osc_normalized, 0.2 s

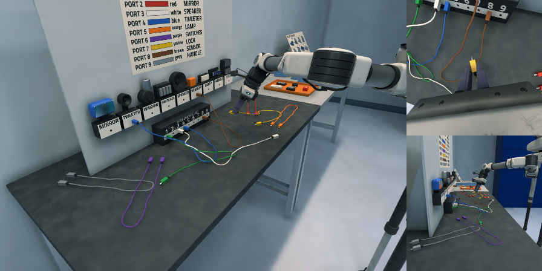R 794 134 107, 41 23 -88, 49 -87 0, 12. Base. Camera 285 956 497, 57 -67 -47, -77 -63 -4

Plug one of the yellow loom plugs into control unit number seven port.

[0.166, 0.256, 0.014, -0.002, 0.004, -0.424, 1.00, 0.000, 0.000, 0.000]
